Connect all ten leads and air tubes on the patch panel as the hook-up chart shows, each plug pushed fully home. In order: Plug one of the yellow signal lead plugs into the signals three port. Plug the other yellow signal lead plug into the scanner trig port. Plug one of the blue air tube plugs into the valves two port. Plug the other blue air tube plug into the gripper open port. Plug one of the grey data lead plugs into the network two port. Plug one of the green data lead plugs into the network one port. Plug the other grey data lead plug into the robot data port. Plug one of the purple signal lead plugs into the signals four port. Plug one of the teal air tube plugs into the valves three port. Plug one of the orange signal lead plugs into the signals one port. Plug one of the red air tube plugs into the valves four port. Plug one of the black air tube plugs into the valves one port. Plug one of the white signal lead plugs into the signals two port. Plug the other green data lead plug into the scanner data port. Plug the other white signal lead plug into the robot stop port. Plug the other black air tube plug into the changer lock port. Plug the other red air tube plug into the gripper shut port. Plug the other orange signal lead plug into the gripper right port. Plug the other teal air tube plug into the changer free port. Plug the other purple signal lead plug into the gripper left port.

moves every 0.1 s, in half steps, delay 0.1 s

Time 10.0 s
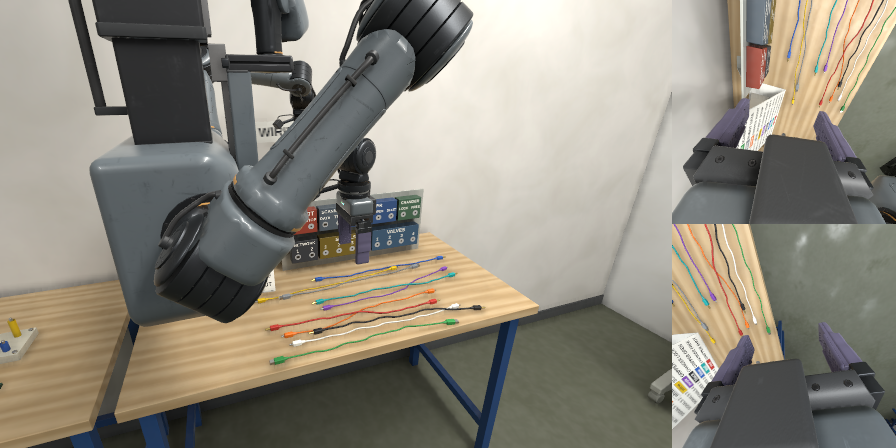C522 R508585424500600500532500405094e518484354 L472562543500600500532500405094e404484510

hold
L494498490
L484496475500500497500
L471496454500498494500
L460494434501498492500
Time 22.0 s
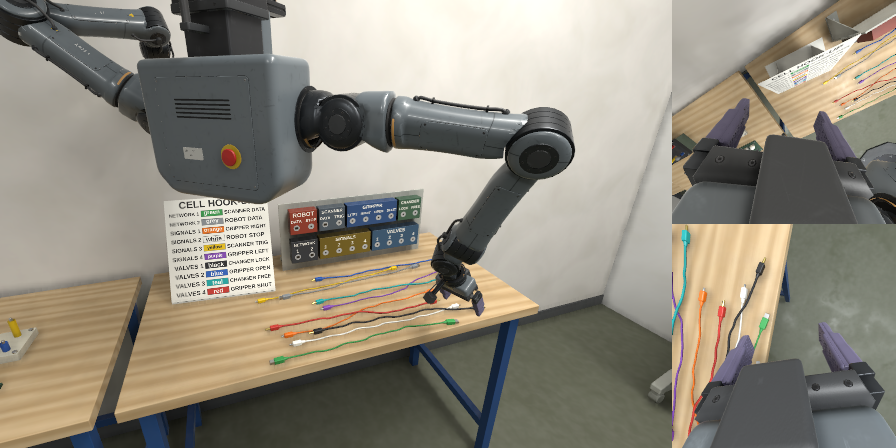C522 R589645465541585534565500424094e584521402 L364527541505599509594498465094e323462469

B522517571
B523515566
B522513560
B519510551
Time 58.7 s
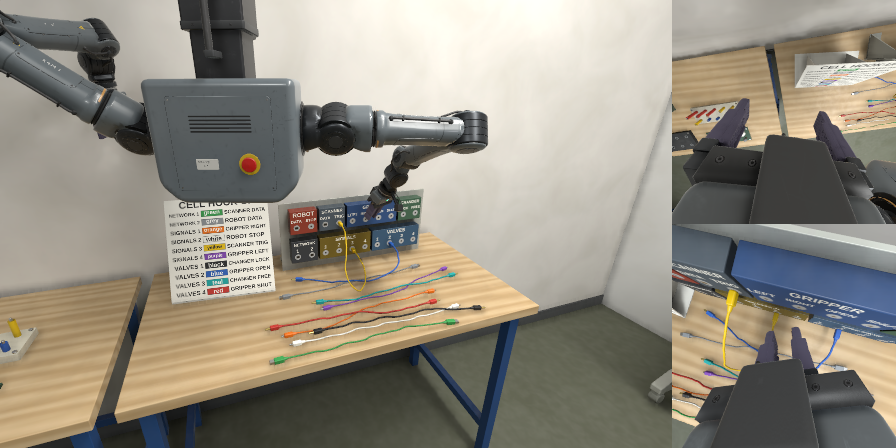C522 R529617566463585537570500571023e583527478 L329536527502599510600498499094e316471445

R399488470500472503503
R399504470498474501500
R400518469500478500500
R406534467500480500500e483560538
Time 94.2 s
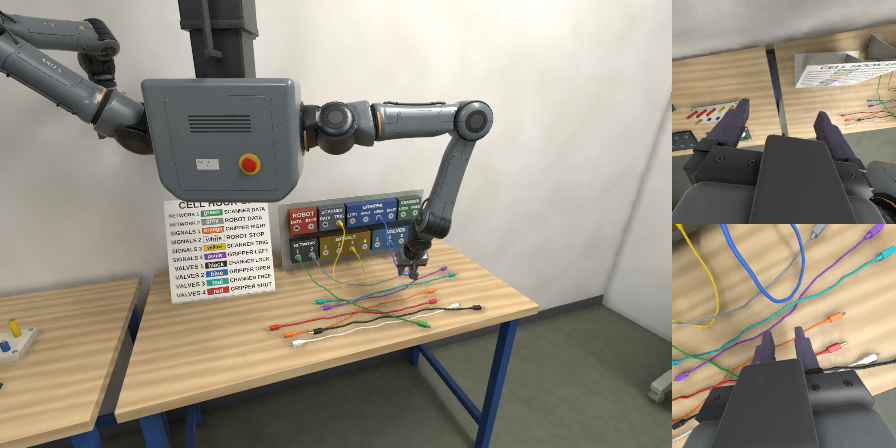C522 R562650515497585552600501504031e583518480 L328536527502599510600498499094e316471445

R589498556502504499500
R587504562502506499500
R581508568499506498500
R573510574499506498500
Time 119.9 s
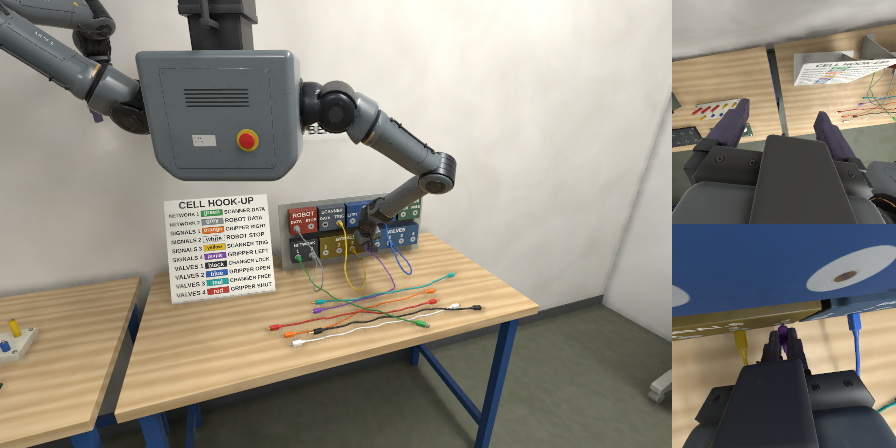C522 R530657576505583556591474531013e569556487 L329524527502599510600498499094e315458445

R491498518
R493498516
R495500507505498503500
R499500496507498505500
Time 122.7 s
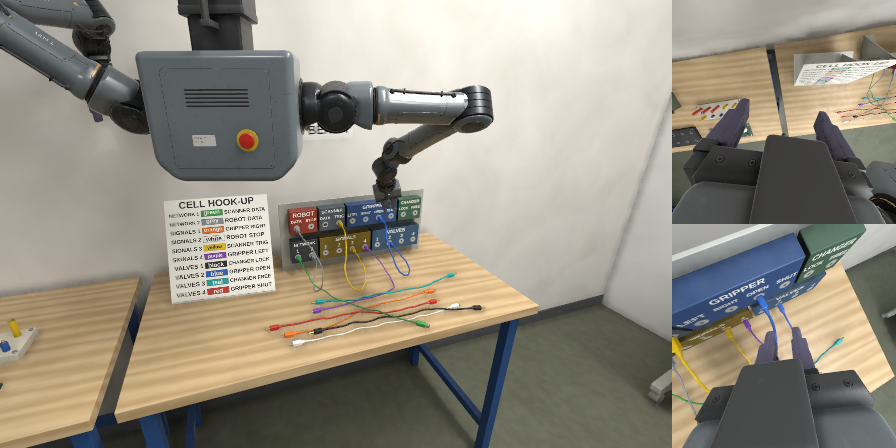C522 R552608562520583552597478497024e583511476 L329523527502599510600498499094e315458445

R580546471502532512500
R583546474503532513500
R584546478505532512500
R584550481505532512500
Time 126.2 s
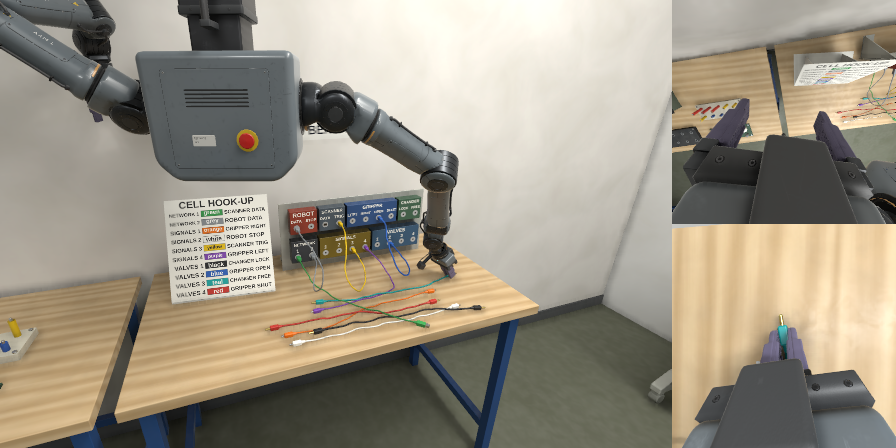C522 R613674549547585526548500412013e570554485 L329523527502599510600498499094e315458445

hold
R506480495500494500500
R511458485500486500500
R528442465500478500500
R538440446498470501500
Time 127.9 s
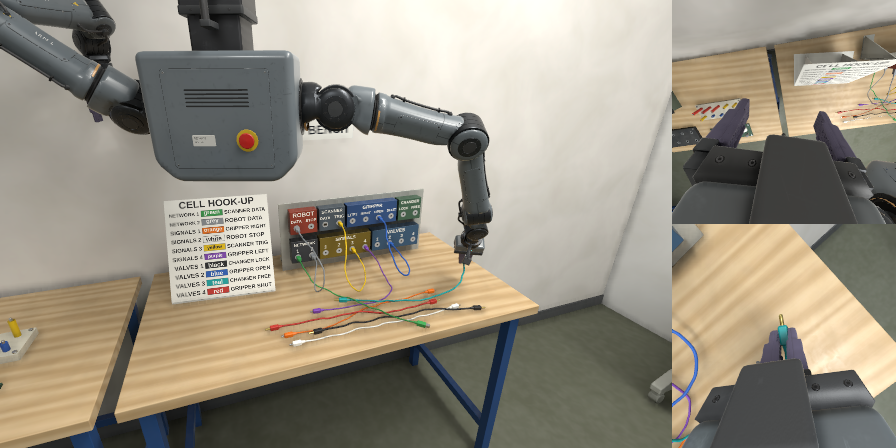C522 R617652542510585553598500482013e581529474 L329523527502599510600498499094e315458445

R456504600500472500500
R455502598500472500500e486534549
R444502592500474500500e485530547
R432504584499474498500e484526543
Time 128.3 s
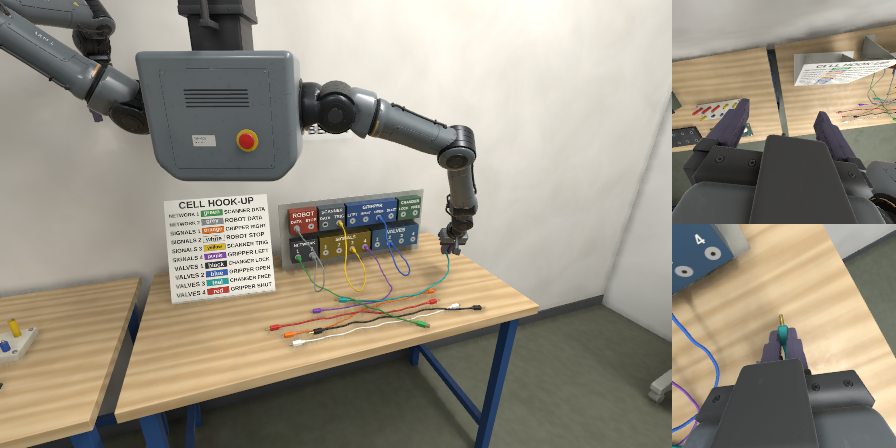C522 R607653564498584554600500504013e578537482 L328523527502599510600498499094e316458445

R416508561499476498500
R405506546500480500500
R402508536498480501500
R405508536501482502500
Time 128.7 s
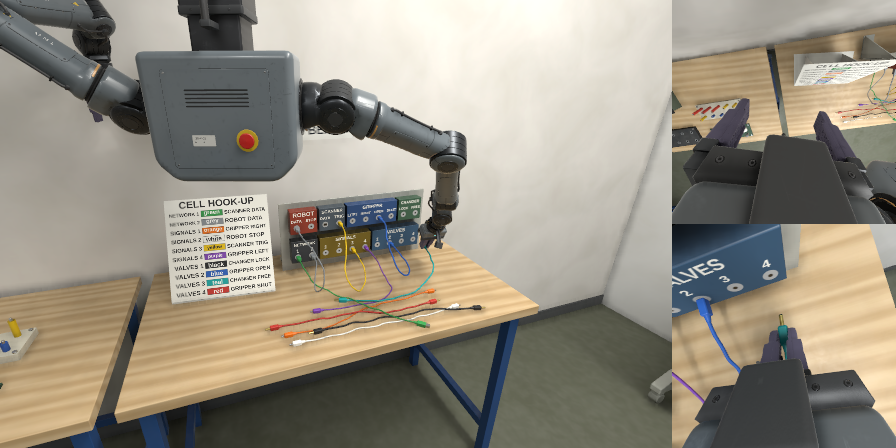C522 R588655576489585552598500521013e576541489 L329523527502599510600498499094e316458445

R430508535501484502500
R459510529500488500500
R480506520500494500500
R492504506
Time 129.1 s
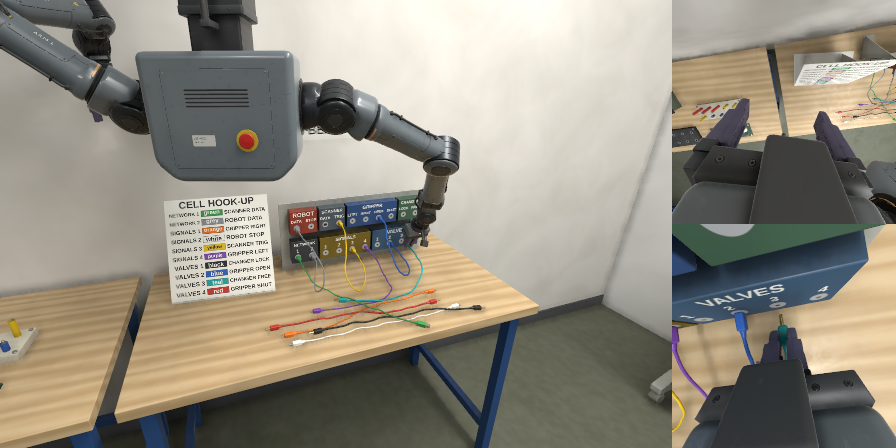C522 R574656584483584551595500532013e573545494 L328523527502599510600498499094e316458445

hold
R501500502
hold
hold
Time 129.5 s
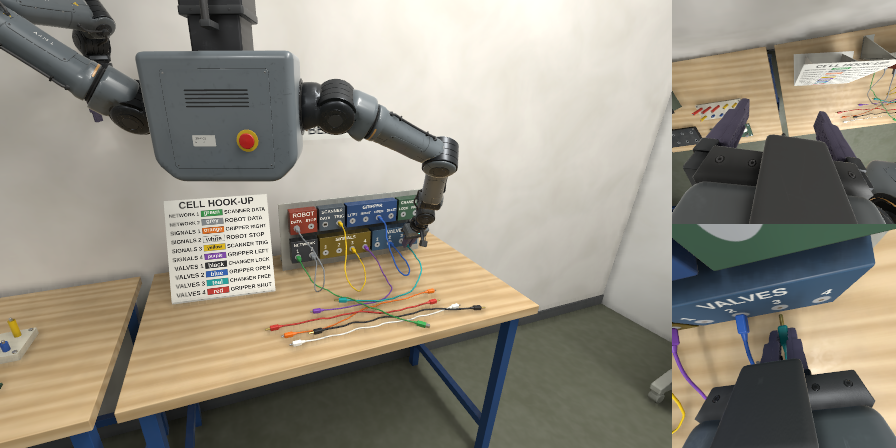C522 R574657584483584551595500532013e572546495 L328523527502599510600498499094e316458445

R497498505499498498500
R495498512496498498500
R495500515497500500500
R496500514
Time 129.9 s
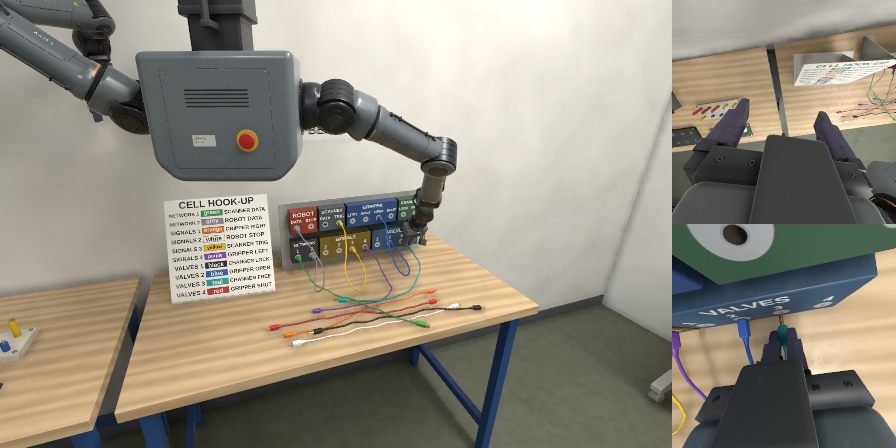C522 R573657586483585550594500533013e572546496 L328523527502599510600498499094e316458445

R498500513
R495500512
hold
hold
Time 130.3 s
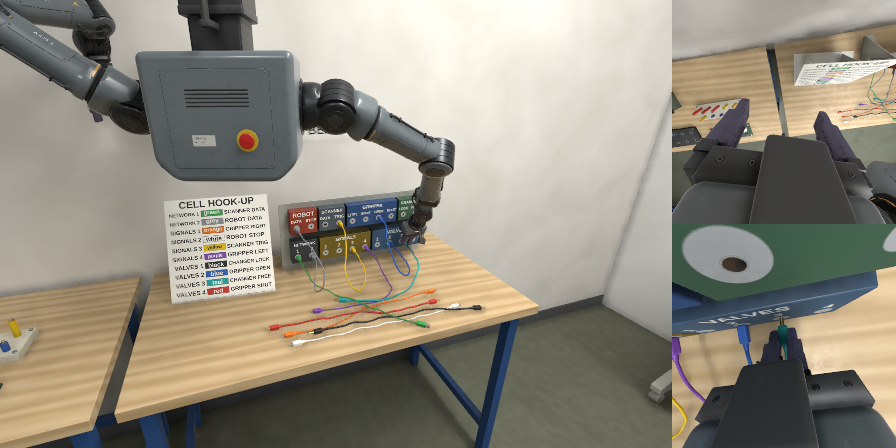C522 R573657587483585549595500533013e571547498 L329523527502599510600498499094e316458445

R495500515
R491500523
R489500528
R489500530
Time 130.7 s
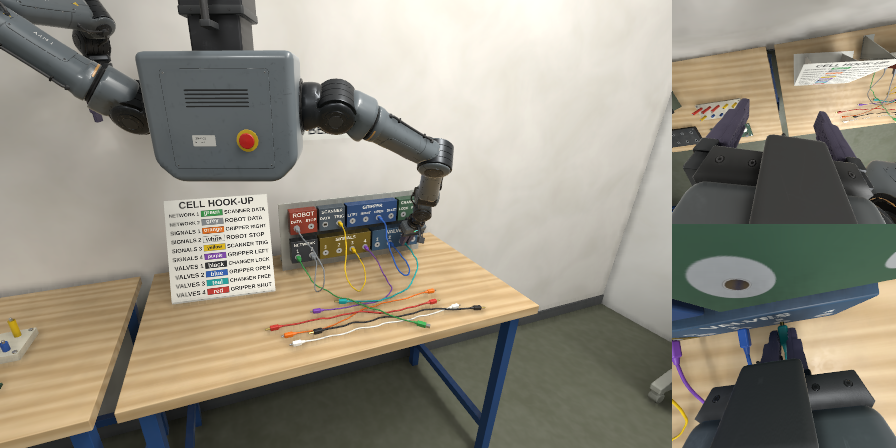C522 R572657589483586549594500533013e570547499 L329523527502599510600498499094e315458445

R489500530499500498500
R491498521496500498500
hold
hold
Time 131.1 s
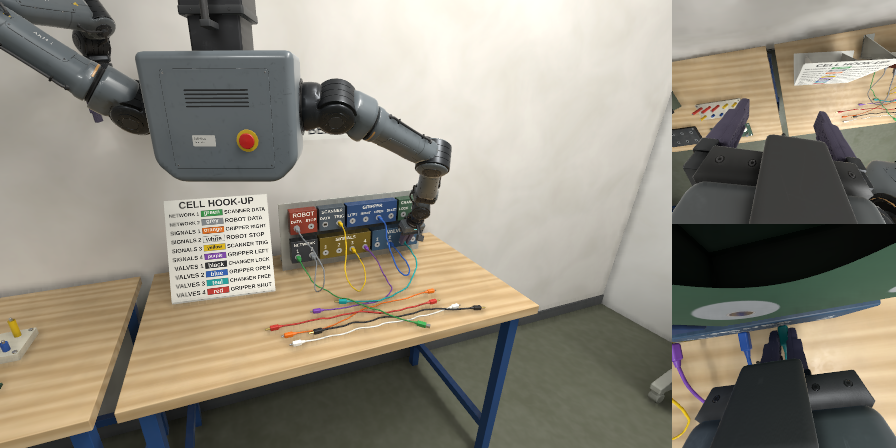C522 R572656590484587546594500533013e569548501 L329524527502599510600498499094e315458445

R495500510506500500500
R499500498508500501500
R499500496507500502500
hold
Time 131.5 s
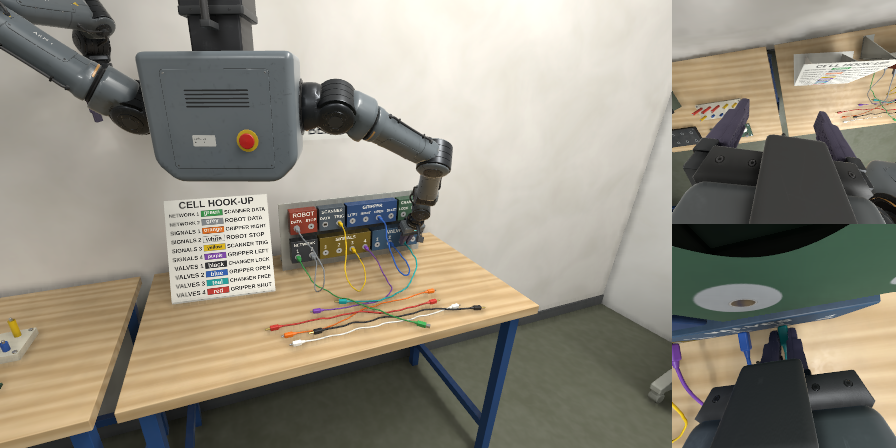C522 R572657590484586549595499533013e570548500 L328523527502599510600498500094e316458445

hold
R495500510
R491500521
R491498521497500500500
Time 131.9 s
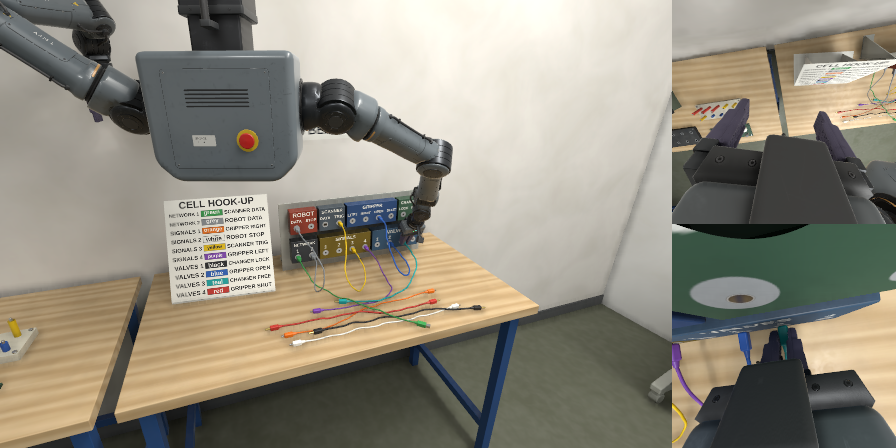C522 R572657590483585549594500533013e570548500 L329523527502599510600498499094e316458445

R493498519496502498500
R495500510502500499500
R498500501507500502511
R498500501
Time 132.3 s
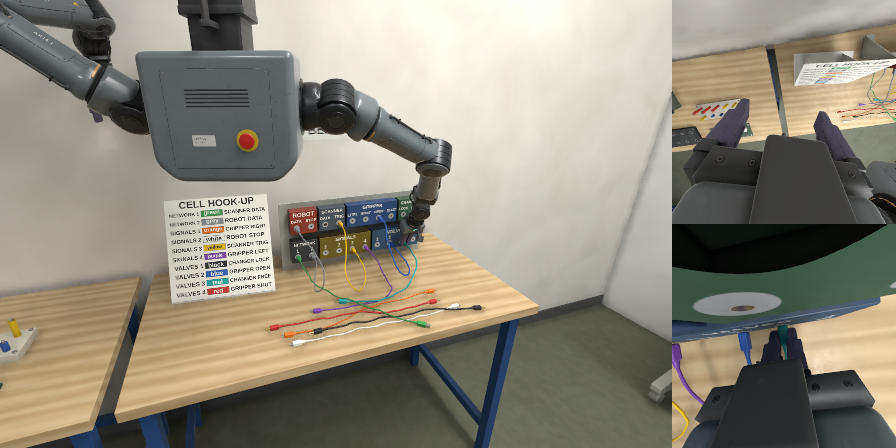C522 R572657590484586548595500533013e570548500 L329523527502599510600498499094e315458445

R498500501
hold
hold
hold
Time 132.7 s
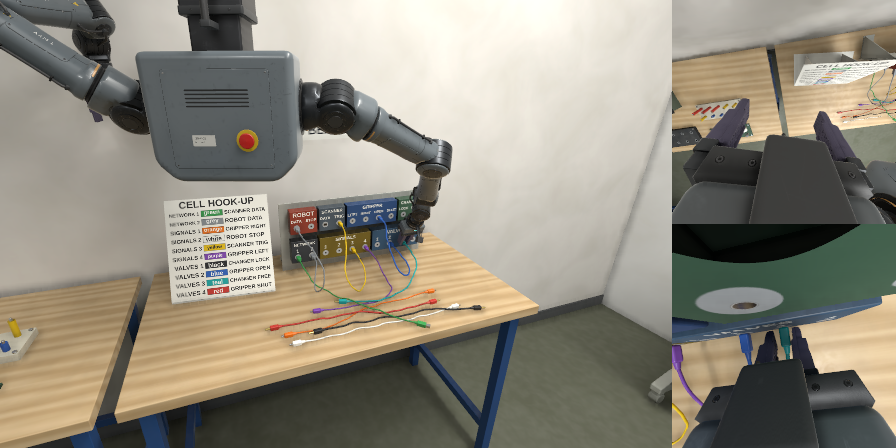C522 R571657590483585549595500533024e570548500 L328523527502599510600498500094e316458445

R500496497
R504482489
R514466480500504500500
R546462474500514500500
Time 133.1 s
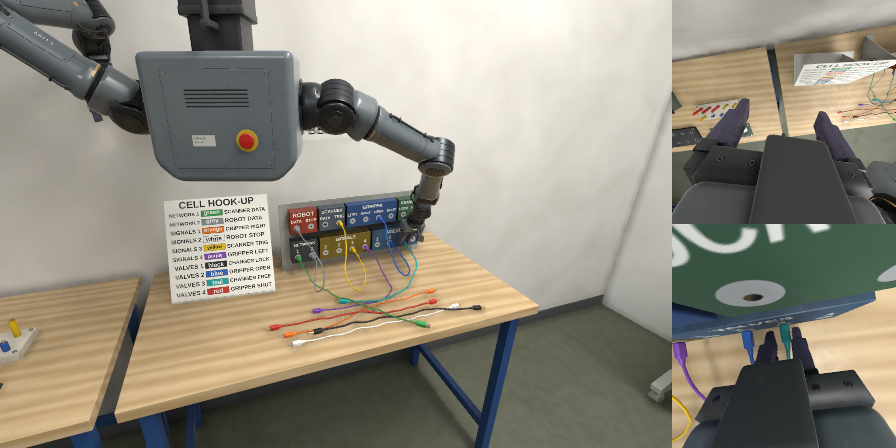C522 R572654589483585550595500532024e571547498 L328523527502599510600498499094e316458445

R570466472500526500500e524462469
R579478470500532500500
R577488464500534500500
R555492448500536500500
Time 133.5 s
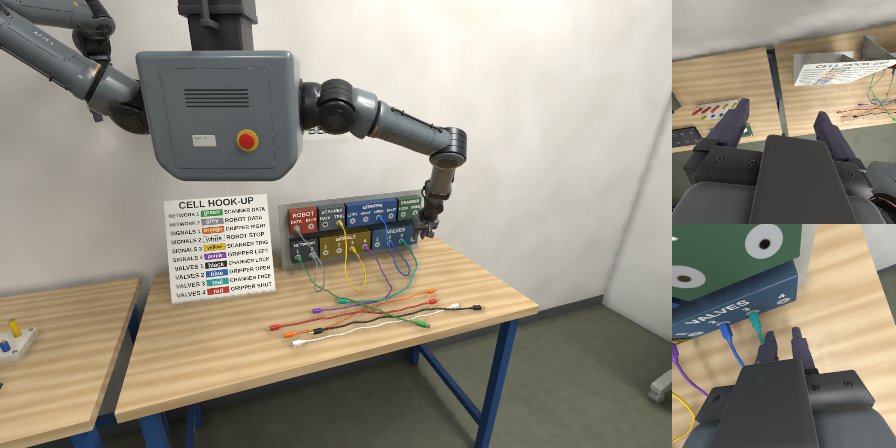C522 R587648582494585552599500512024e576539491 L329523527502599510600498499094e315458445

R535490439502536499500
R518492432500536500500
R509492430500536500500
R506496430500536500500
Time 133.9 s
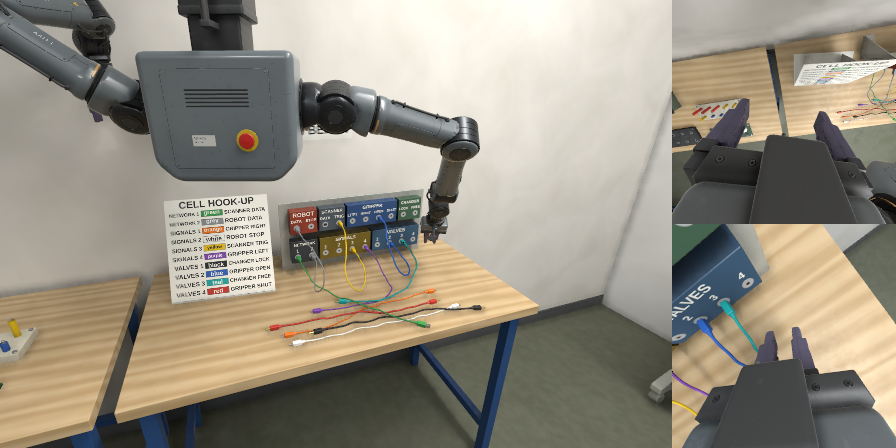C522 R594645568508585552599500484024e580532482 L328523527502599510600498499094e315458445

R503500429500536500500
R500504435500536500500
R499506438500536500500
R496510440500534500500
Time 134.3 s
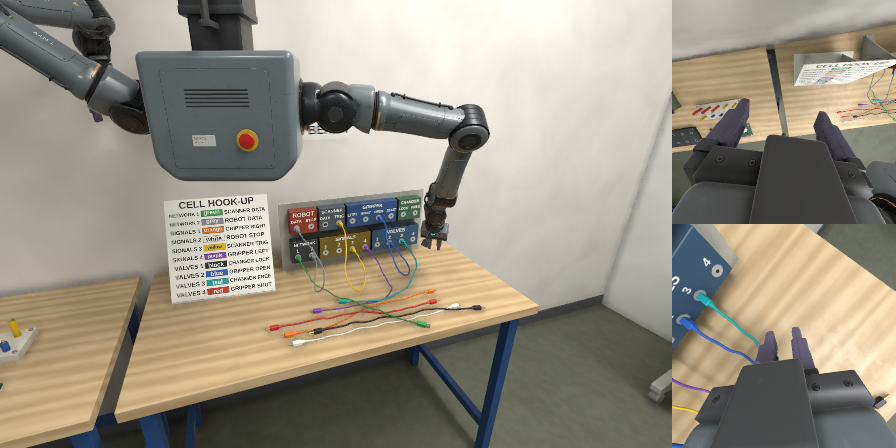C522 R595646553522585547590500457024e582524477 L328523527502599510600498499094e315458445

R495512441500534500500
R489514441500536500500
R488516442500536500500
R485518445500536500500
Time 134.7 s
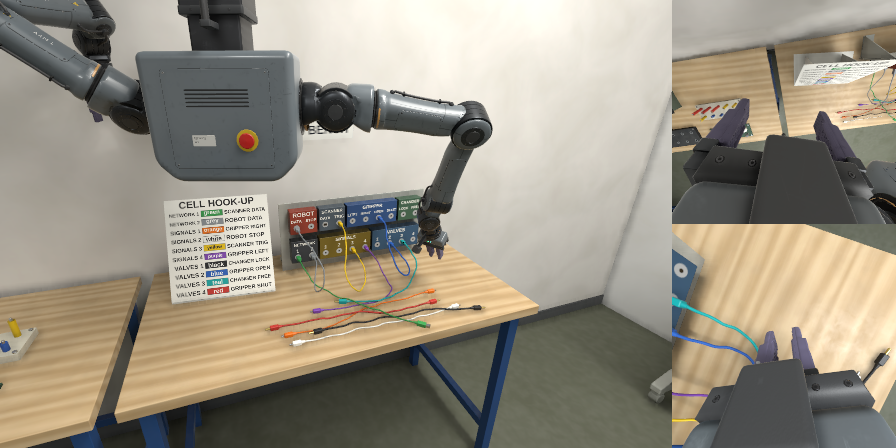C522 R593648540534585540575500434024e583522475 L328523527502599510600498499094e315458445

R480518446500536500500
R477520448499536498500
R474524451499536498500
R474530457500534500500
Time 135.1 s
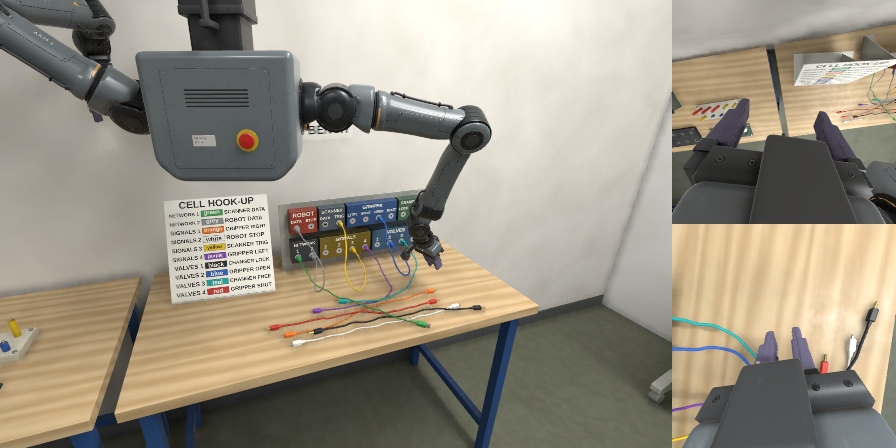C522 R589652528544585528554500416024e582525475 L329523527502599510600498499094e315458445

R476534463500532500500
R484534475500526500500
R490532488500516500500
R495522494500508500500e493522511
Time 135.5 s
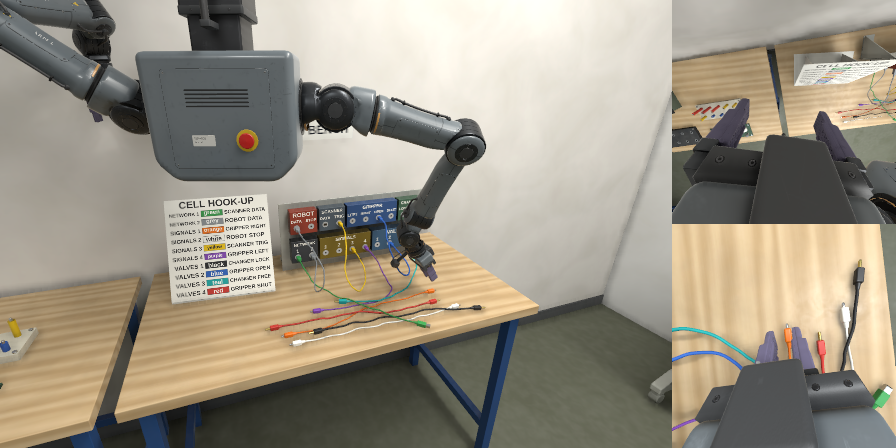C522 R584660521549585519535500406024e580532475 L328523527502599510600498499094e315458445

R497510497500504500500
hold
hold
hold
hold
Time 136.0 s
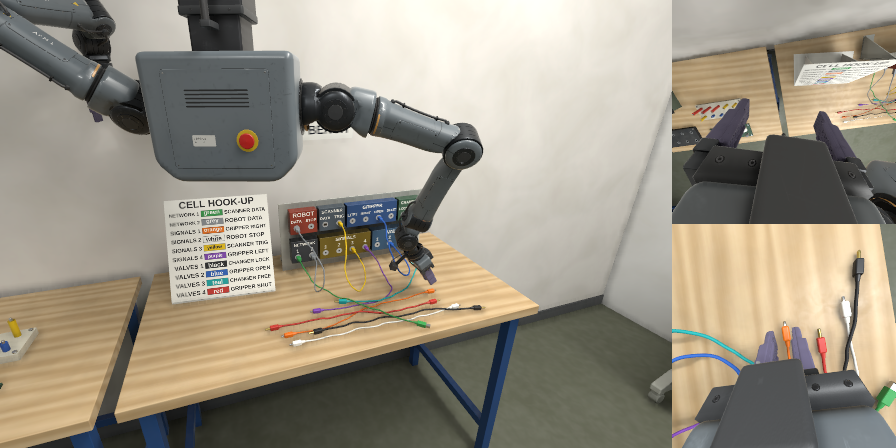C522 R584662520550585517532500405024e580535477 L328523527502599510600498499094e316458445

R503526500499502498500
R504552499
R499552498
R502538499
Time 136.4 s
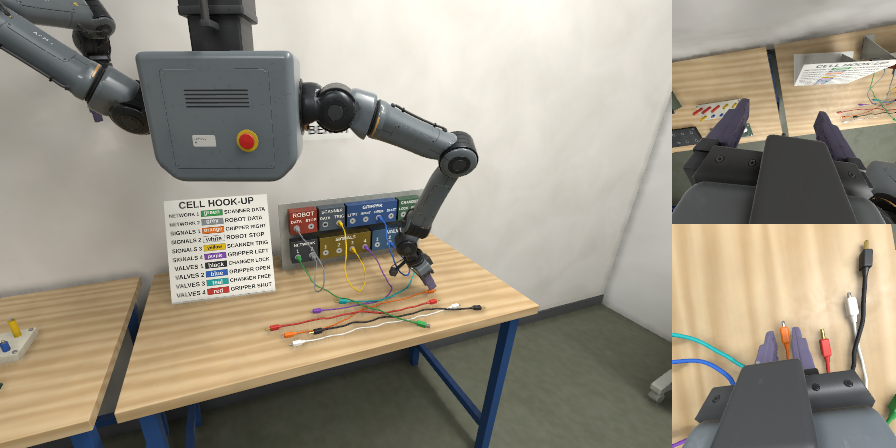C522 R585669520551585516531500405024e578540477 L328523527502599510600498499094e316458445

R501524502
R497514500
hold
hold
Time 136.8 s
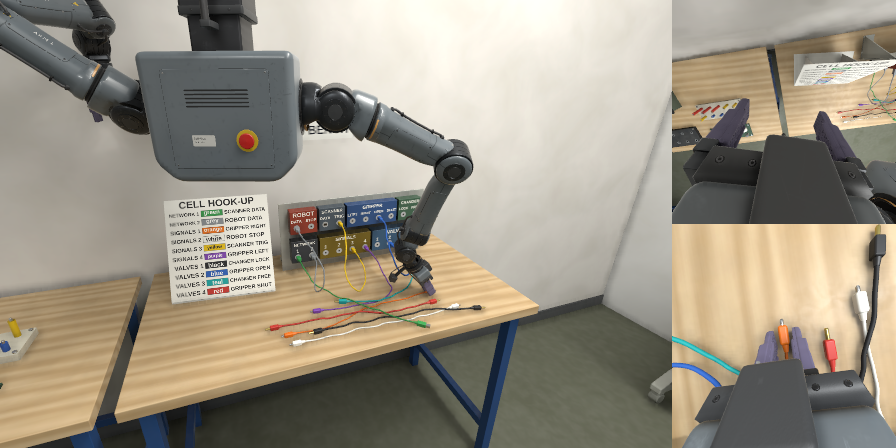C522 R585674520551585516531500405024e576546478 L328523527502599510600498499094e316458445

hold
R500502500498500501476
hold
hold
hold
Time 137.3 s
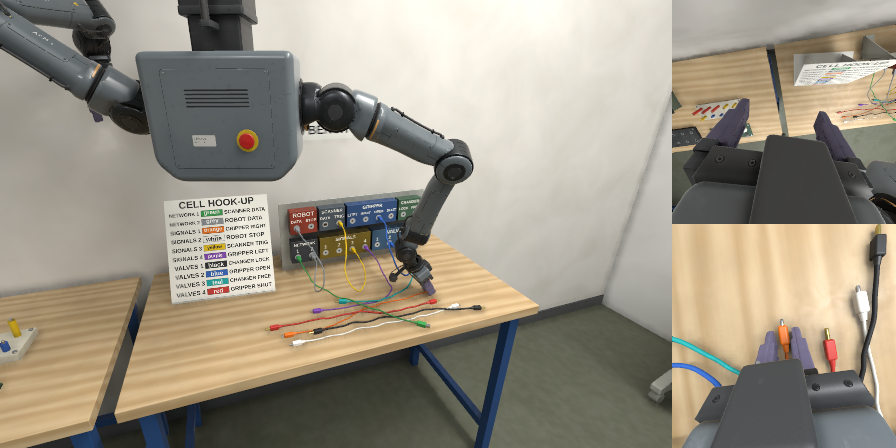C522 R585674521550585516531500405015e576545478 L328523527502599510600498499094e316458445

hold
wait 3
R502496496 L500496500
R502484496e500482500 L500482500e500482500
R500466500e498466501 L500466500e500464500
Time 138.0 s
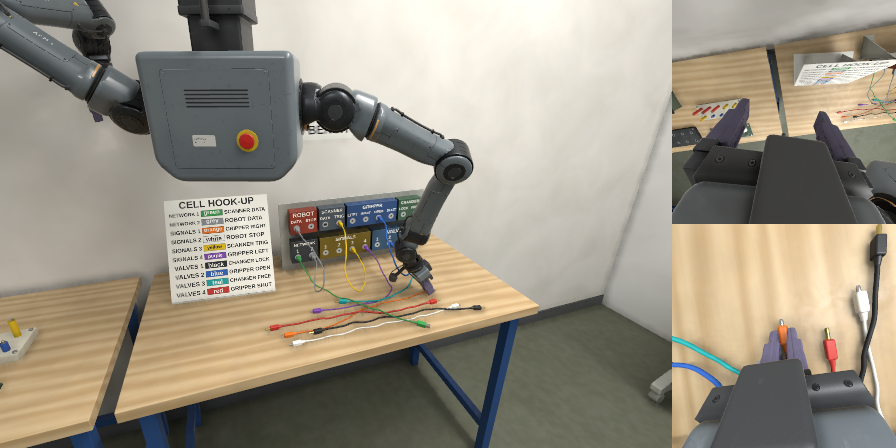C522 R585674520550585516531499405013e576545478 L329523527502599510600498499094e316458445

R500454503e500454500 L498454501e500456500
R500450500e503452500 L500450500e503456500
R500454500e503454500 L500454500e503458500
R501462502e500462500 L500464500e500462500
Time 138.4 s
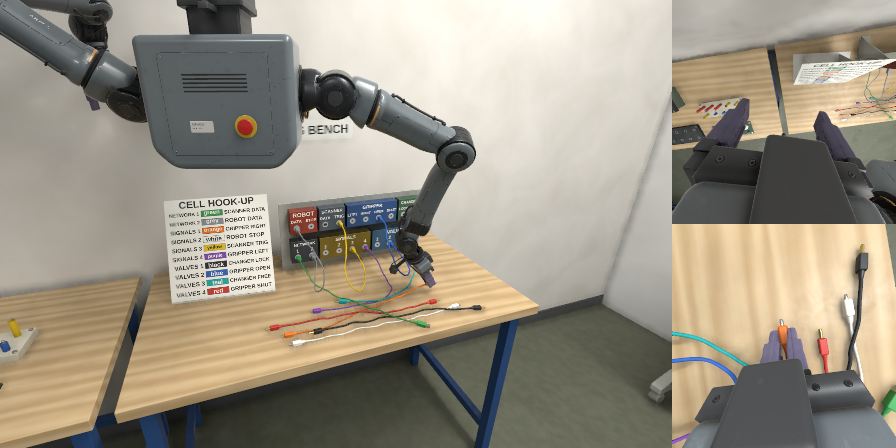C522 R585664520550585516531499405013e576536478 L328513527502599510600498499094e316449445

R500476500e496474501 L500476500e494468500
hold
hold
hold
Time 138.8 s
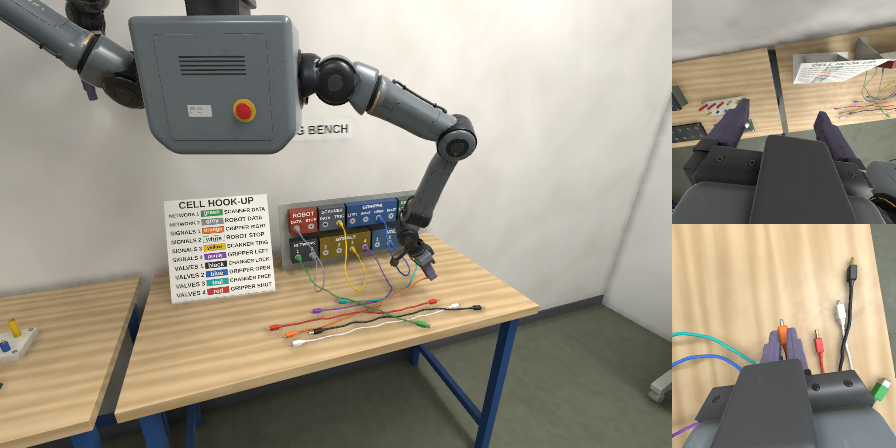C522 R585659520550585516531499405013e575530478 L328508527502599510600498499094e315442445

hold
hold
hold
R480492501500496500500
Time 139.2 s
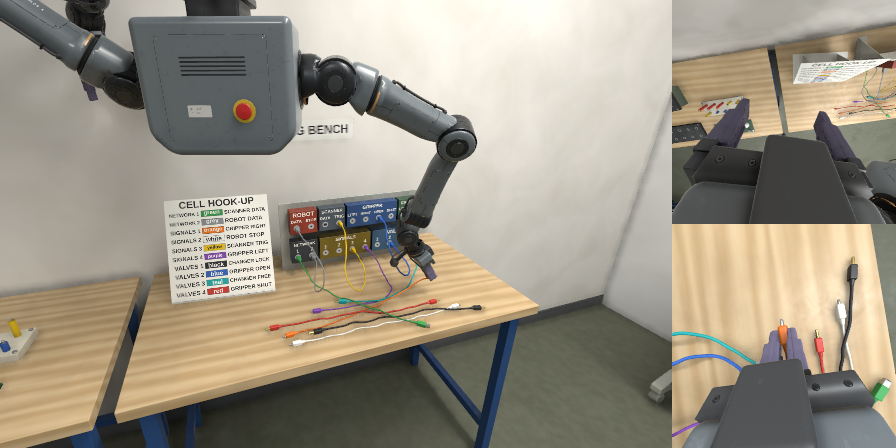C522 R585659520550585516531499405013e576530478 L328508527502599510600498499094e316442445

R457484502500488500500
R433474499500480500500
R420466495500472500500
R411460491502468499500
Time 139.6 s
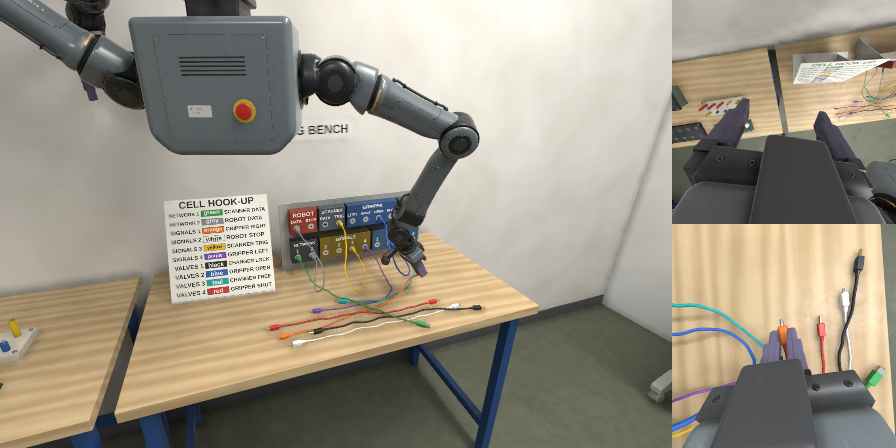C522 R573654520548585521542499409013e576528477 L328508527502599510600498499094e316442445

R407456487502466499500
R409452485500464500500
R409450485501464502500
R410450487501464502500
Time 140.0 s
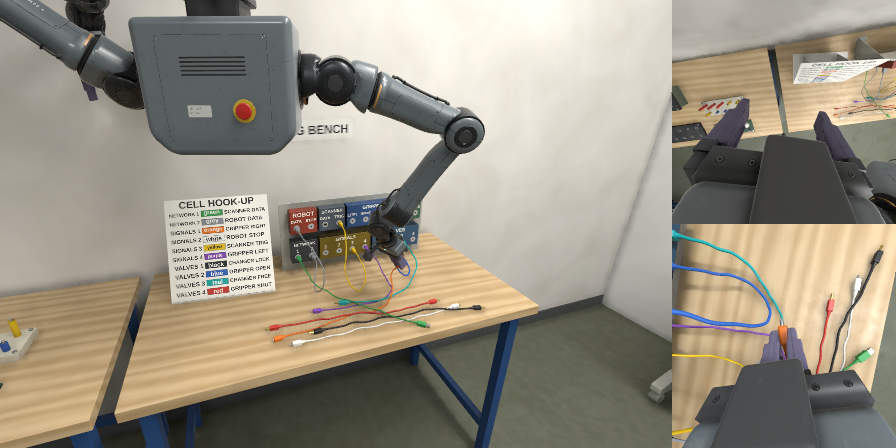C522 R553644517541585533564499423013e578525476 L328508527502599510600498499094e316442445

R410452487502464499500
R408458491502464499500e484538506
R404466492502464499500e478550511
R402474499502464499500
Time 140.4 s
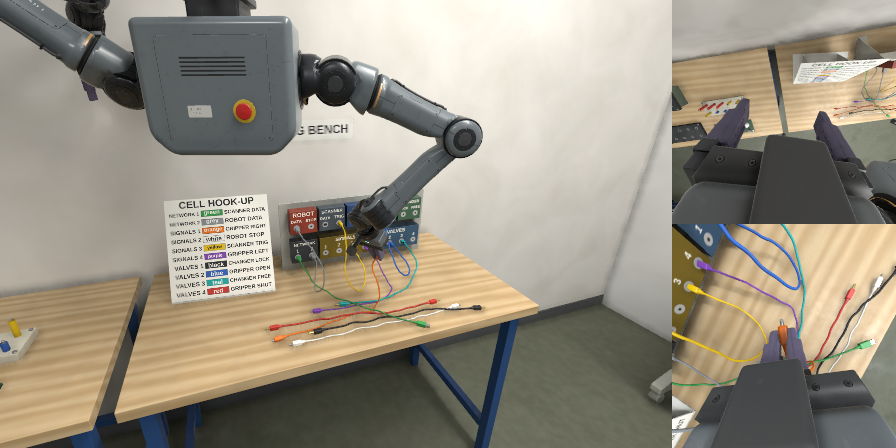C522 R533634514530585543583500444013e577528475 L328508527502599510600498499094e316442445

R400482503502464499500
R407486514502464499500
R416486524500464500500
R430482538500464500500
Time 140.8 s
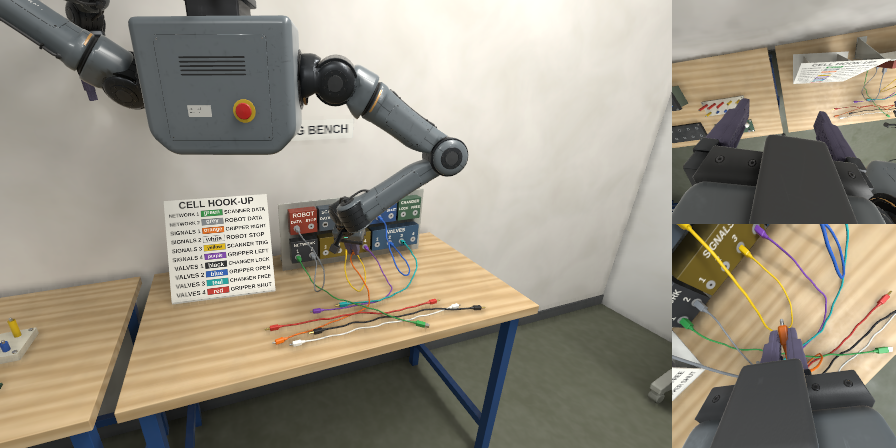C522 R512630515517585550595499468013e570541477 L328508527502599510600498499094e316442445

R443476551500464500500
R459472563500466497500
R473474573499466493500
R482486578501466489500e517464538
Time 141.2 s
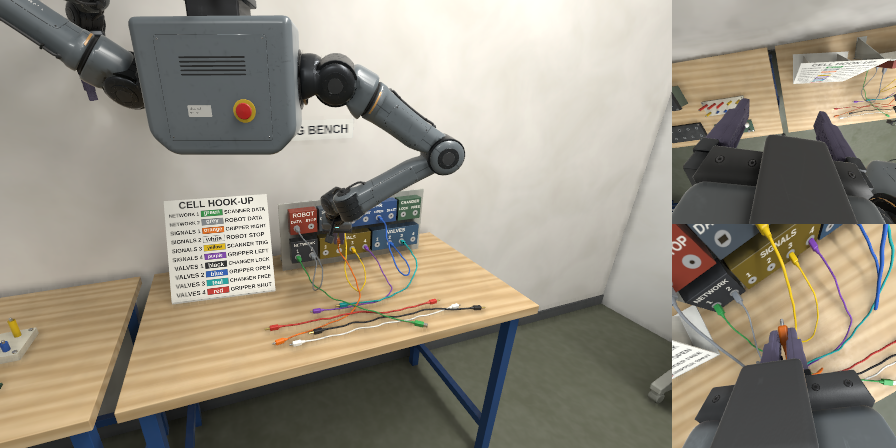C522 R500624528505585553600497495013e569541481 L328508527502599510600498499094e316442445

R489502580501468486500
R487536571500474484500
R484566558500478484500
R481584545501482486500
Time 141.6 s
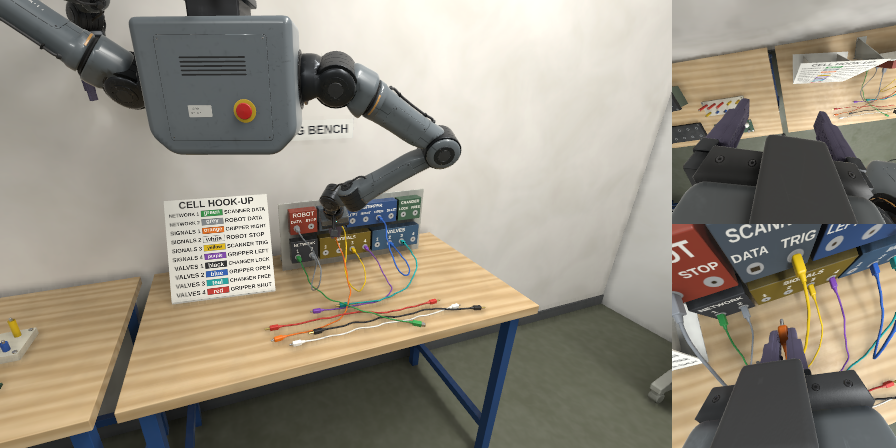C522 R497629544503584554597485517013e570538490 L329508527502599510600498499094e316442445

R481590537502488487500
R482590531502490490500e448552531
R482584531502490493500e451544529
R486560530502490496500e462530520
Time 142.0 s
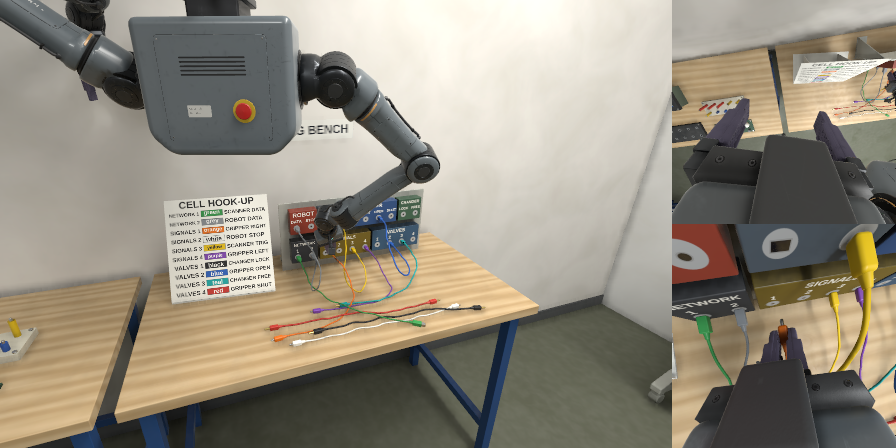C522 R493649553505582556594476526013e559550496 L328508527502599510600498499094e316442445

R489538525500492497500
R496518517
R498506507500498500500
R500502500
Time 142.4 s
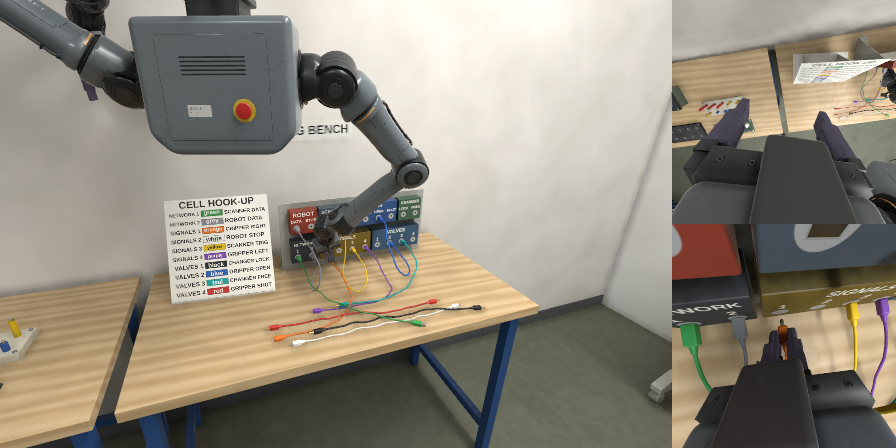C522 R491657557504582557592474530013e553555500 L328508527502599510600498499094e316442445

hold
hold
hold
hold
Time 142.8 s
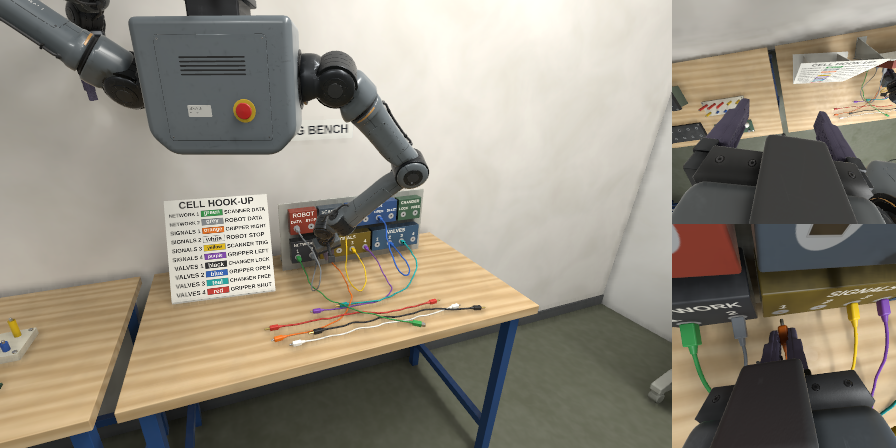C522 R491657557504582557592474531013e552555500 L328508527502599510600498499094e315442445

hold
hold
hold
hold
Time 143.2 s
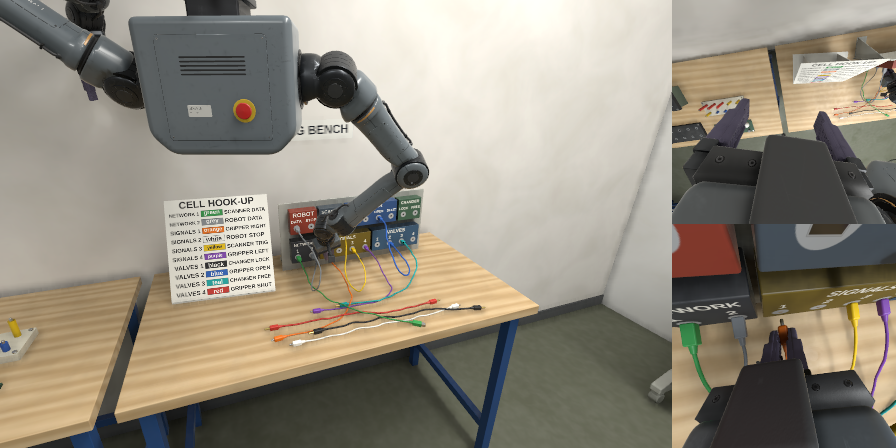C522 R491657557504582557592474531013e552555500 L328508527502599510600498499094e315442445

hold
hold
hold
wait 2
R498500507
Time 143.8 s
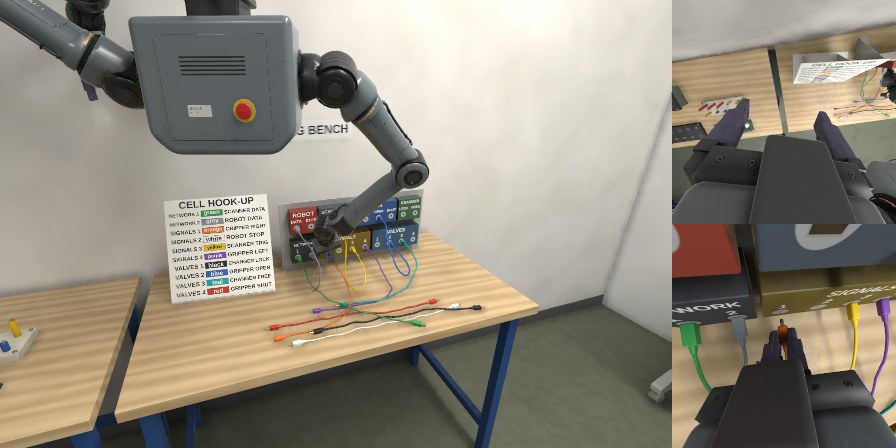C522 R491657557504582557592474531013e552555500 L328508527502599510600498499094e315442445

R496500514499500498500
R493500516
R495500515
R495500515
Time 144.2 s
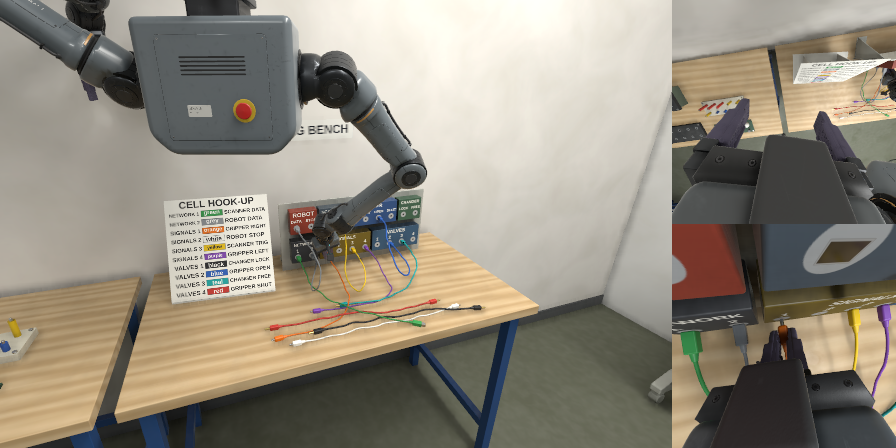C522 R490657560505582556591474531013e551555500 L328508527502599510600498499094e316442445

R493498519
R491500523
R491500529
R489498528498500501500
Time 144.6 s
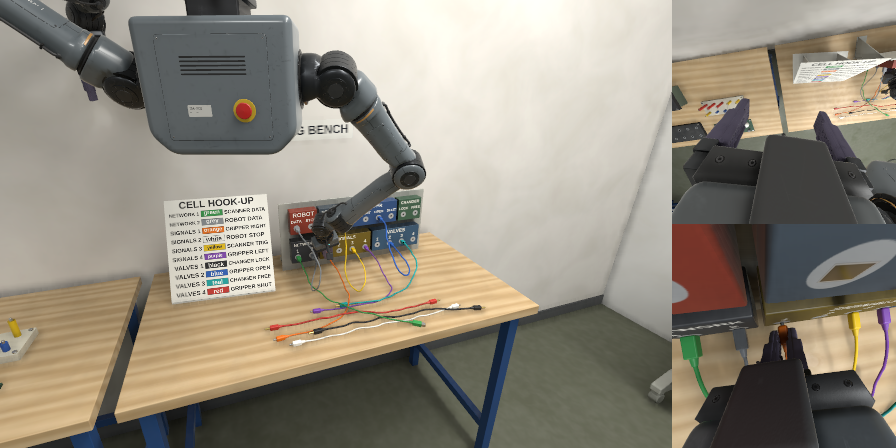C522 R490657561505583556591473531013e551556501 L329508527502599510600498499094e315442445

R491498521496502501500
R493498519
R493498516501500502500
R496500508504498502500
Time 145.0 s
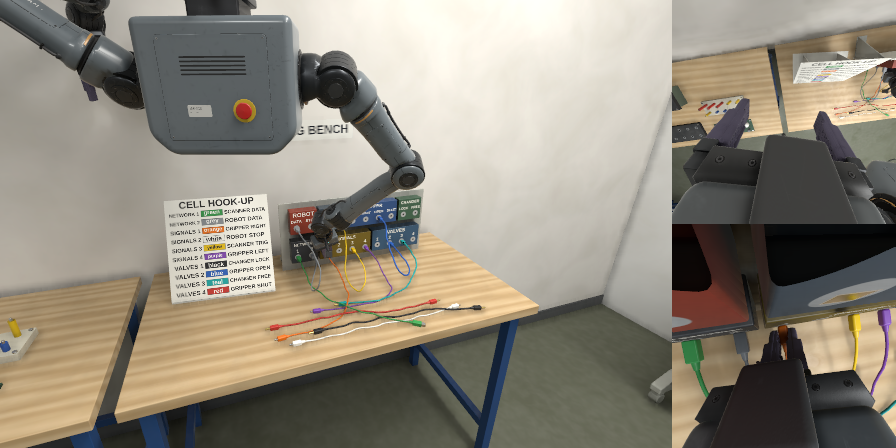C522 R489657562506584553591474531013e550556501 L329508527502599510600498499094e315442445

R500500497508498504500
R502500496
hold
hold
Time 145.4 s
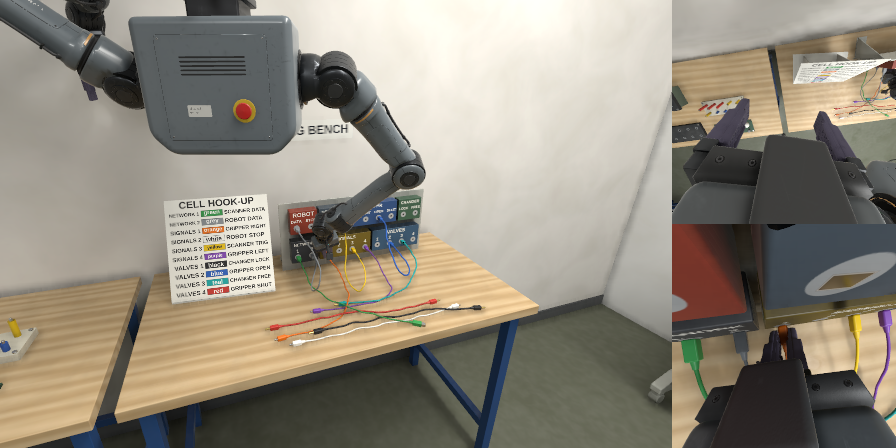C522 R489657562504582556592474531013e551556501 L328508527502599510600498500094e316442445

R499498496500500500511
hold
hold
hold
hold
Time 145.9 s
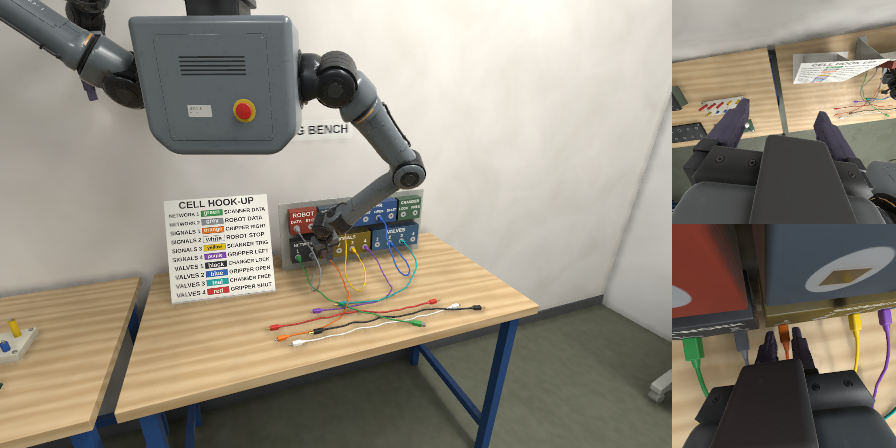C522 R489657561504582556592474531024e551556501 L328508527502599510600498499094e316442445

hold
R500492494
R499474483
R502450477500504500500e527478498
R510424481500512500500e534468497
